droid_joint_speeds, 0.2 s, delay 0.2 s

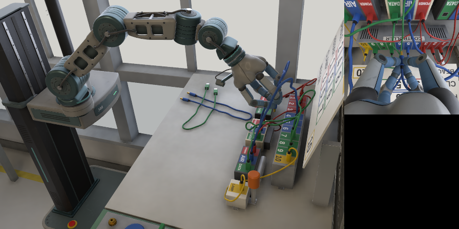R joints 47 -58 42 61 8 36 -41, 827 -41 1040, 66 1 -75, 53 70 48, 6, tips 0 -16 156, 17 0 157, 0 10 156, -9 0 155. Torso joints 578. Base. Camera 938 -900 1634, -37 72 -59, 92 38 -12

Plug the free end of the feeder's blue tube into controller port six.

[-0.20, 0.30, 0.26, -0.25, -0.09, -0.01, -0.02, 1.00, 0.000, 0.000, 0.000, 0.000, 0.000, 0.000, 0.000, 0.000, 0.000, 0.000, 0.000, 0.000, 0.000, 0.000, 0.000, 0.00]
